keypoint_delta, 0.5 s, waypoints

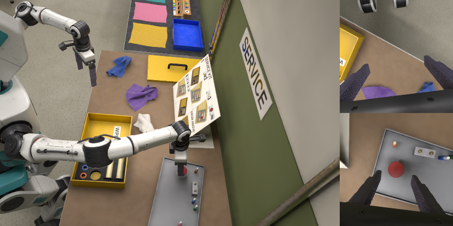R 184 1042 567, 16 99 0, -3 0 -100, 70. L -286 948 977, 0 100 0, -62 0 79, 128. Base. Camera 1131, 10 77 63, 99 -13 0

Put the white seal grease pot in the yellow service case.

R513550500497499502507499502 L500500499 B500500500
